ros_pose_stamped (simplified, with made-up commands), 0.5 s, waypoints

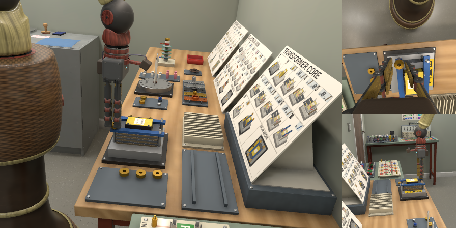R 313 -359 110, -1 0 -100, 46 89 0, 32. Base. Camera 113 -1156 498, 39 83 -41, 92 -39 9
pose: {position: {x: 0.3126, y: -0.3587, z: 0.1103}, orientation: {x: -0.239, y: -0.971, z: -0.001, w: 0.004}}
gripper: {position: 0.0324}
base: {forward: 0.0000, left: 0.0000, turn_left: 0.000}

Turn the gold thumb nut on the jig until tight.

pose: {position: {x: 0.3125, y: -0.3590, z: 0.1130}, orientation: {x: 0.321, y: -0.947, z: -0.004, w: 0.001}}
base: {forward: 0.0001, left: 0.0001, turn_left: 0.000}
